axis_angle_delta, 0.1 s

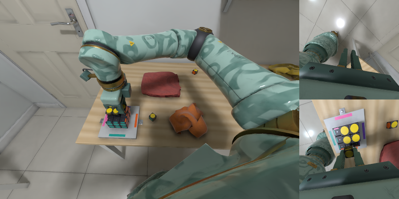R 438 -52 131, 1 0 -100, 85 -52 0, 26. L 373 312 182, -1 0 -100, 100 -8 -1, 12. Base. Head -30 52. Camera 203 -37 450, 53 -31 -79, -50 -87 0

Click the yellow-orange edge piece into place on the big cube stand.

right position: 0.2 0.2 -1.4; rotation: 0.97 0.21 -0.09 0.3; gripper: 0.0
left position: 0.0 0.0 0.0
base: 0.0 0.0 0.0
